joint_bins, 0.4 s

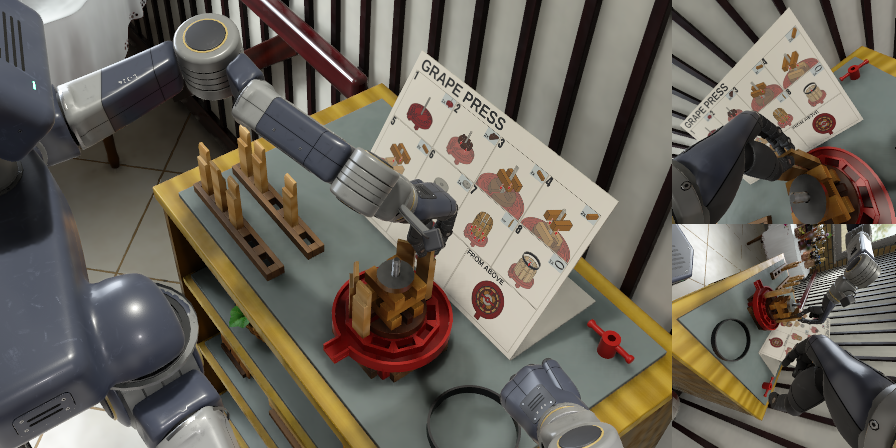R joints 87 84 -71 73 124 -87 -115, 466 -459 238, 57 1 -82, -3 100 0, 29, tips 15 16 125, 15 77 125, 6 43 74, -10 41 66, -21 39 60. L joints -14 98 -99 65 62 -82 84, 545 -139 184, 3 4 -100, -100 -6 -3, 2, tips 15 -36 124, 24 -53 126, 6 -54 125, -10 -43 56, -22 -42 51. Torso joints 601. Base. Camera -27 -725 1143, 38 55 -75, 82 -57 0

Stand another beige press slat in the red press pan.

128 128 128 128 128 128 128 77 128 128 128 128 128 128 128 128 128 128 128 128 128 128 128 128 126 127 127 127 129 129 0 128 128 128 128 128 128 128 128 128 128 128 128 128 128 128 128 128 128 128
